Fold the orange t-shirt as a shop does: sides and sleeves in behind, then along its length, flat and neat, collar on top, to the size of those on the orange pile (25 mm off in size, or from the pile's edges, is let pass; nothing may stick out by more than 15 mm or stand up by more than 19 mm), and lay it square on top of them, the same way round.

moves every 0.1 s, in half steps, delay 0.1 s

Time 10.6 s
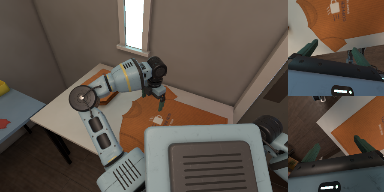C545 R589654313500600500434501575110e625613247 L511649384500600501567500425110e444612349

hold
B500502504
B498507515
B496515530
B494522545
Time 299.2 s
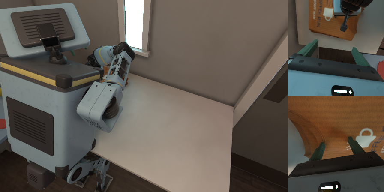C545 R416705481499600501523500597075e472613441 L385651504521597489454500411108e307624481

R500512500
R500512500
R500510500
R500510500
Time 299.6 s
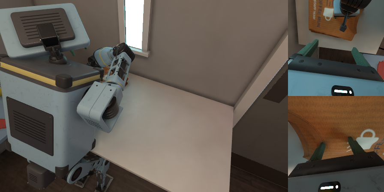C545 R416708481499600500523500597075e472615441 L385651504521597489454500411108e307624481

R500512500
R500512500
R498506499
R500500500
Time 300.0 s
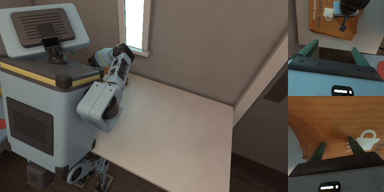C545 R416709481500600501524499597075e471616441 L385651503521597489454500411108e307624481

R500500500
hold
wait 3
R498488499
R498478499
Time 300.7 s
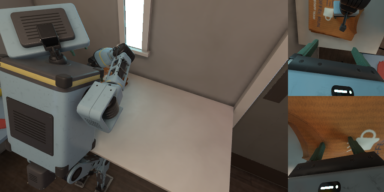C545 R416709481500600501524499597075e471616441 L385651504521597489454500411108e307624481

R500482500
hold
hold
hold
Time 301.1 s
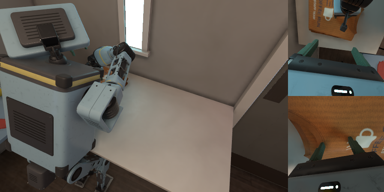C545 R416705481500600501523500597075e472614441 L385651504521597489454500411108e307624481

R500492504498500499500
R502484508
R504482514
R505484519
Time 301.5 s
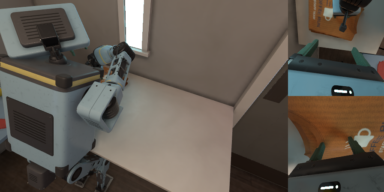C545 R416703482500600500523500597075e472614441 L385651504521597489454500411108e307624481

R507490525
R507498529
R507504532
R509506533
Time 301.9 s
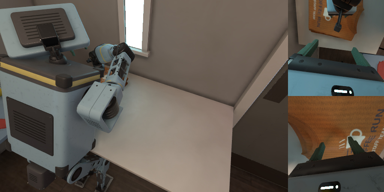C545 R418702488500600500523500597075e471615441 L385651504521597489454500411108e307624481

R508508527
R505508519
R503504511
R502502504
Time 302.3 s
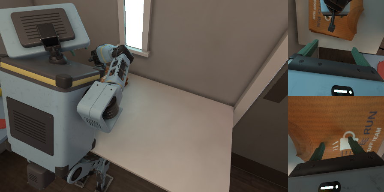C545 R419703493500600500523500597075e470619442 L385651504521597489454500411108e307624481

hold
hold
R500502500
R500508500
R500512500
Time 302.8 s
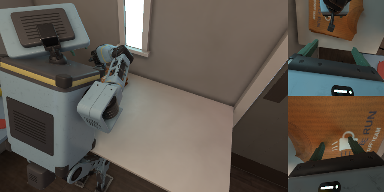C545 R419704493500600500523500597075e469619442 L385651504521597489454500411108e307624481

R499512502
R499510502
R500510500
R500512500
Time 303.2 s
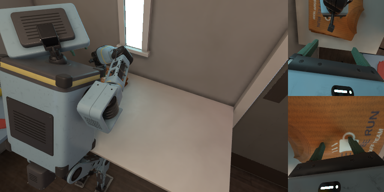C545 R419706493500600500523500597075e469621442 L385651504521597489454500411108e307624481

R500512500
R500512500
R500510500
R500508500
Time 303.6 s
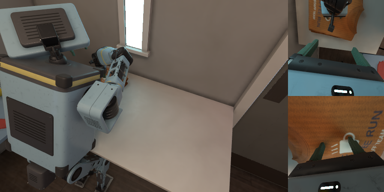C545 R419708493500600500523500597075e469622443 L385651504521597489454500411108e307624481

hold
hold
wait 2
R500492500
R500482500
